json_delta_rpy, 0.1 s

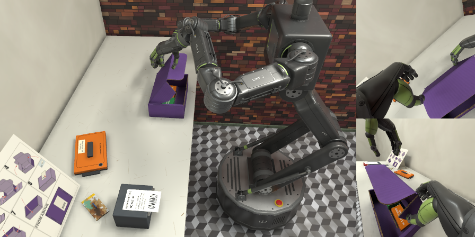R 540 -94 946, -5 56 -82, 80 51 30, 55, tips 16 12 124, 21 81 125, 4 81 125, -12 82 122, -27 84 110. L 530 85 1060, 13 -3 -99, -98 13 -14, 52, tips 15 -13 124, 21 -80 125, 4 -81 125, -13 -81 121, -27 -83 109. Base. Camera 360 1105 1711, 9 -73 -68, -99 -10 -2

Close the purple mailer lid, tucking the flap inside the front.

{"right": {"position": {"x": 0.1, "y": -0.4, "z": -0.1}, "grip": 0.42}, "left": {"position": {"x": -3.6, "y": -18.7, "z": -2.6}, "rotation": {"roll": 0.1, "pitch": 0.7, "yaw": 1.8}}}
